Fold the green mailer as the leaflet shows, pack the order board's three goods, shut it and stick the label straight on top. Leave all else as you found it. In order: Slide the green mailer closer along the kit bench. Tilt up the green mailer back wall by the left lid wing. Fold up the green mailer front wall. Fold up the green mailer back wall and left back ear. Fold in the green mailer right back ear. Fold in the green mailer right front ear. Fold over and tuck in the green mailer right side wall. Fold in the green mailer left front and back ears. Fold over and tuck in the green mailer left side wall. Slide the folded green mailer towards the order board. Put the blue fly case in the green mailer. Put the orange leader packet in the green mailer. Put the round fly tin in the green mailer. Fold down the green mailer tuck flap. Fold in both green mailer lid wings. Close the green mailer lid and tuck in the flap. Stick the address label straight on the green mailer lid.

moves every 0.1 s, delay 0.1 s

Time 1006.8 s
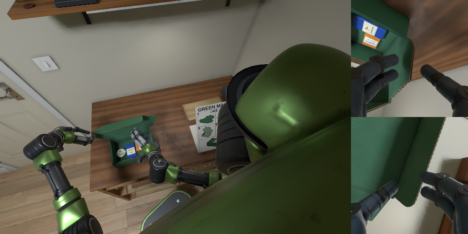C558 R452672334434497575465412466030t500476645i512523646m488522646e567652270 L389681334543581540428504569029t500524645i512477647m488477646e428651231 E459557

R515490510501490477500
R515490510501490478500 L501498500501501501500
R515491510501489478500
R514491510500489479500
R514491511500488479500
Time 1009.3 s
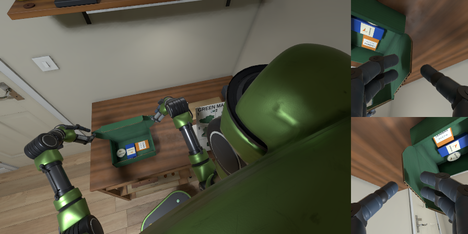C558 R471677363442581507484497401030t500476645i512523646m488522646e537658268 L389680335541582541431499572029t500524645i512477647m488477646e429651231 E459557

R500508501
hold
R501501499
hold
hold
R495508499501500500500t500501500 L506508502501500501500t500499500i500501500
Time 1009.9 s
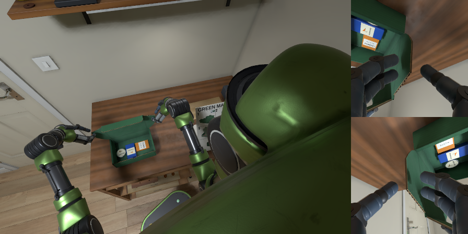C558 R471680364442582505492501400030t500476645i512523646m488522646e537658268 L389680335541582541431499572029t500524645i512477647m488477646e429651231 E459557

R490517499502500501500t500504499i500498500m500498500 L512517505502499501500t500496500i500504500m500504500
R488521499t500503500i500497500m500497500 L514522507t500495500i500505500
R489519500502501501500t500504500i500496500m500496500 L513520507502499500500t500495500i500505500m500505500
R492512500t500504500i500496500m500496500 L509513505t500495500i500505500m500505500
Rt500504500i500496500m500496500 L505506502501500500500t500495500i500505500m500505500
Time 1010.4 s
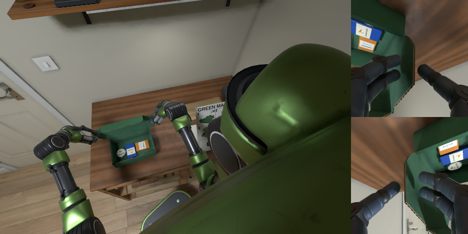C558 R468686364442581506492502400024t500479645i512520646m488520646e537658267 L393685337540581542430497572020t500519645i512482647m488481646e431652230 E459557

Rt500504500i500496500m500496500 Lt500495500i500505500m500505500
Rt500504500i500496500m500496500 Lt500495500i500505500m500505500
Rt500504500i500496500m500496500 Lt500495500i500505500m500505500
Rt500504500i500496500m500495500 Lt500495500i500505500m500505500
Rt500504500i500496500m500501500 Lt500500499i500506500m500500499
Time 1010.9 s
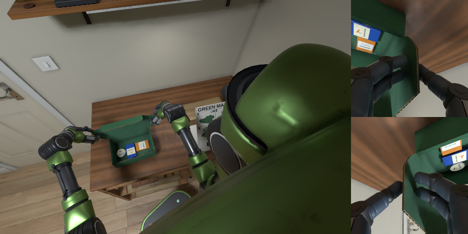C558 R467687364442581507492503400012t500485645i512514646m488515647e537658267 L394687338540581543430497572006t500512646i512489647m488488647e432652230 E459557

Rt500504500i500496500m500501500 Lt500501500i500506500
Rt500504500i500495500 Lt500496499i500502499m500504499
Rt500505500i500495500 Lt500492498i500502498m500507499
Rt500499500i500495500 L500499499t500490496i500504497m500509498
Rt500501500i500500499m500498500
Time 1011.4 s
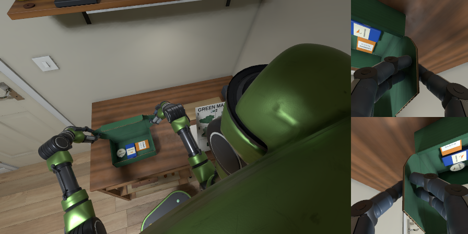C558 R467687364442581507492503400004t500491646i512508647m488515647e537658267 L394687338540581543430497572002t500510645i512494646m488488647e432652230 E459557

Rt500504498i500498499m500496499 Li500505498m500509497
Rt500509496i500497498m500494498 Lm500509496
Ri500495498m500494498 L499499500i500504498
Ri500494498m500493498
hold
